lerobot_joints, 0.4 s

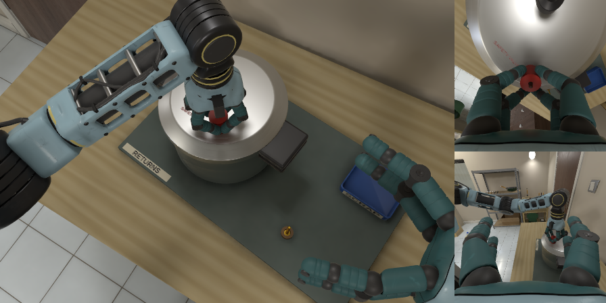R joints 33 19 -1 101 -74 89 -134, 476 -90 436, -1 100 -7, 100 1 -4, 112, tips 19 -66 131, 19 66 131, -19 66 131, -19 -66 131. L joints 65 12 -46 59 48 -106 163, 595 139 212, 0 0 -100, 68 -74 0, 12, tips 19 14 130, 19 -13 131, -19 -6 130, -19 7 130. Torso joints 794. Base. Camera 344 -61 807, 32 24 -92, 52 -86 -5
{"right_j1.pos": 33.5, "right_j2.pos": 18.9, "right_j3.pos": -0.9, "right_j4.pos": 101.5, "right_j5.pos": -74.1, "right_j6.pos": 88.6, "right_j7.pos": -133.6, "right_grip.pos": 100, "right_thumb_x.pos": 18.6, "right_thumb_y.pos": -65.9, "right_thumb_z.pos": 131.2, "right_index_x.pos": 18.6, "right_index_y.pos": 65.7, "right_index_z.pos": 131.2, "right_middle_x.pos": -18.6, "right_middle_y.pos": 65.7, "right_middle_z.pos": 131.2, "right_ring_x.pos": -18.6, "right_ring_y.pos": -65.7, "right_ring_z.pos": 131.2, "left_j1.pos": 65.5, "left_j2.pos": 12.3, "left_j3.pos": -46.0, "left_j4.pos": 59.1, "left_j5.pos": 48.2, "left_j6.pos": -106.1, "left_j7.pos": 163.4, "left_grip.pos": 10, "left_thumb_x.pos": 18.7, "left_thumb_y.pos": 14.4, "left_thumb_z.pos": 130.4, "left_index_x.pos": 18.6, "left_index_y.pos": -13.3, "left_index_z.pos": 131.0, "left_middle_x.pos": -18.6, "left_middle_y.pos": -5.6, "left_middle_z.pos": 130.3, "left_ring_x.pos": -18.6, "left_ring_y.pos": 6.8, "left_ring_z.pos": 130.4, "t1.pos": 794.0, "forward.pos": 0.0, "left.pos": 0.0, "turn_left.pos": 0.0}

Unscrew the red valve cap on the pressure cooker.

{"right_j1.pos": 33.5, "right_j2.pos": 18.9, "right_j3.pos": -1.0, "right_j4.pos": 101.5, "right_j5.pos": -74.1, "right_j6.pos": 88.6, "right_j7.pos": -133.6, "right_grip.pos": 100, "right_thumb_x.pos": 18.6, "right_thumb_y.pos": -65.8, "right_thumb_z.pos": 131.2, "right_index_x.pos": 18.6, "right_index_y.pos": 65.7, "right_index_z.pos": 131.2, "right_middle_x.pos": -18.6, "right_middle_y.pos": 65.7, "right_middle_z.pos": 131.2, "right_ring_x.pos": -18.6, "right_ring_y.pos": -65.7, "right_ring_z.pos": 131.2, "left_j1.pos": 65.5, "left_j2.pos": 12.3, "left_j3.pos": -46.0, "left_j4.pos": 59.1, "left_j5.pos": 48.3, "left_j6.pos": -106.1, "left_j7.pos": 163.4, "left_grip.pos": 14, "left_thumb_x.pos": 19.3, "left_thumb_y.pos": 17.3, "left_thumb_z.pos": 130.8, "left_index_x.pos": 18.6, "left_index_y.pos": -16.6, "left_index_z.pos": 131.1, "left_middle_x.pos": -18.6, "left_middle_y.pos": -6.0, "left_middle_z.pos": 129.5, "left_ring_x.pos": -18.6, "left_ring_y.pos": 7.5, "left_ring_z.pos": 129.7, "t1.pos": 794.1, "forward.pos": 0.0, "left.pos": 0.0, "turn_left.pos": 0.0}
